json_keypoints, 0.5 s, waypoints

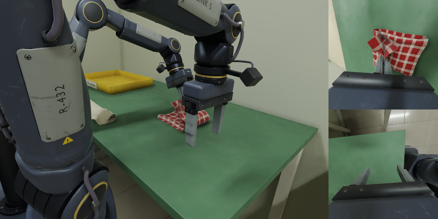R 343 -240 133, 0 0 -100, -99 -11 0, 80. L 547 61 83, 6 -47 -88, -12 87 -47, 3. Base. Camera 39 -515 340, 54 76 -36, 82 -57 3
{"right": {"points": [342.3, -240.7, 252.6, 392.1, -235.0, 132.7, 293.0, -245.7, 132.5]}, "left": {"points": [540.7, 116.9, 189.1, 545.9, 70.9, 77.8, 548.8, 50.6, 88.7]}, "base": [0.0, 0.0, 0.000]}

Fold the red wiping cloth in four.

{"right": {"points": [342.3, -240.5, 252.6, 392.1, -234.8, 132.7, 293.0, -245.5, 132.5]}, "left": {"points": [528.9, 199.4, 127.5, 537.5, 132.4, 27.7, 539.8, 116.3, 41.0]}, "base": [-0.1, 0.2, 0.000]}
